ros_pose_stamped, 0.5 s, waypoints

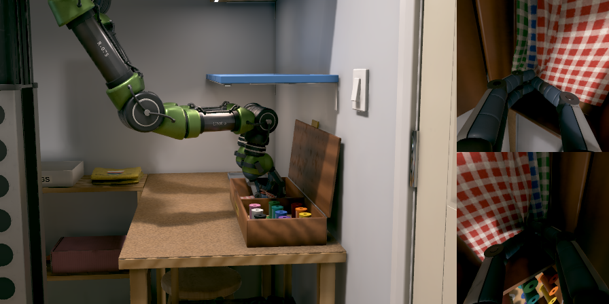R 627 -50 46, 47 0 -88, 88 0 47, 0, tips 0 -9 146, 12 3 147, -12 2 146. L 627 131 47, 47 0 -88, -88 0 -47, 0, tips 0 5 145, 12 -5 146, -12 -4 145. Base. Camera 353 -1629 410, 9 99 -14, 100 -9 -1
right_pose: {position: {x: 0.6269, y: -0.0501, z: 0.0460}, orientation: {x: 0.687, y: 0.685, z: 0.171, w: 0.173}}
right_gripper: {position: 0.0000}
right_thumb: {thumb_x: 0.0000, thumb_y: -0.0089, thumb_z: 0.1458}
right_index: {index_x: 0.0115, index_y: 0.0030, index_z: 0.1470}
right_middle: {middle_x: -0.0115, middle_y: 0.0021, middle_z: 0.1462}
left_pose: {position: {x: 0.6270, y: 0.1310, z: 0.0468}, orientation: {x: -0.685, y: 0.687, z: -0.172, w: 0.169}}
left_gripper: {position: 0.0000}
left_thumb: {thumb_x: 0.0000, thumb_y: 0.0051, thumb_z: 0.1450}
left_index: {index_x: 0.0115, index_y: -0.0054, index_z: 0.1464}
left_middle: {middle_x: -0.0115, middle_y: -0.0040, middle_z: 0.1452}
base: {forward: 0.0000, left: 0.0000, turn_left: 0.000}

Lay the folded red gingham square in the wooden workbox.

right_pose: {position: {x: 0.6308, y: -0.0503, z: 0.0434}, orientation: {x: 0.687, y: 0.686, z: 0.169, w: 0.170}}
right_thumb: {thumb_x: 0.0000, thumb_y: 0.0196, thumb_z: 0.1286}
right_index: {index_x: 0.0115, index_y: -0.0197, index_z: 0.1344}
right_middle: {middle_x: -0.0115, middle_y: -0.0175, middle_z: 0.1353}
left_pose: {position: {x: 0.6316, y: 0.1311, z: 0.0449}, orientation: {x: -0.685, y: 0.687, z: -0.173, w: 0.170}}
left_thumb: {thumb_x: 0.0000, thumb_y: -0.0205, thumb_z: 0.1290}
left_index: {index_x: 0.0115, index_y: 0.0152, index_z: 0.1353}
left_middle: {middle_x: -0.0115, middle_y: 0.0135, middle_z: 0.1359}
base: {forward: 0.0000, left: -0.0001, turn_left: 0.000}
